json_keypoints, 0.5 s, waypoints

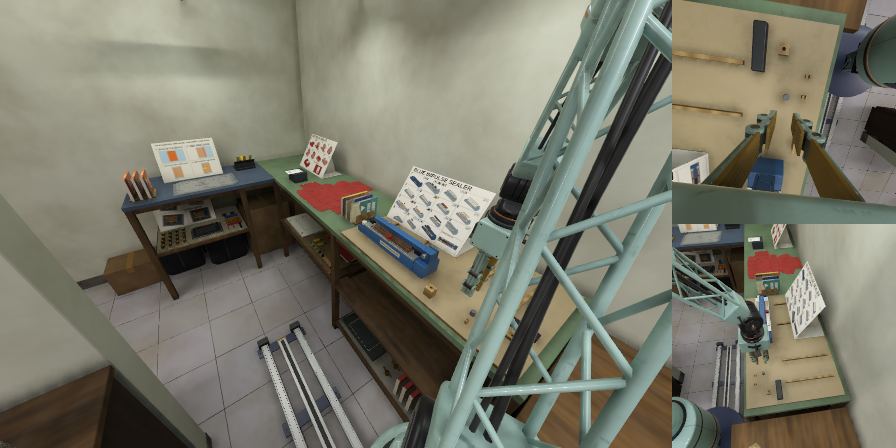R 246 -460 116, 5 0 -100, 0 100 0, 31. Base. Camera 56 162 648, 72 -45 -53, -53 -85 0
{"arm": {"points": [240.8, -460.1, 236.3, 246.2, -485.6, 116.4, 246.3, -434.7, 116.4]}, "base": [0.0, 0.0, 0.000]}

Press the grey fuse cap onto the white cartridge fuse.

{"arm": {"points": [213.6, -459.5, 186.2, 213.7, -485.2, 66.2, 213.8, -434.2, 66.2]}, "base": [-0.1, -0.1, 0.000]}
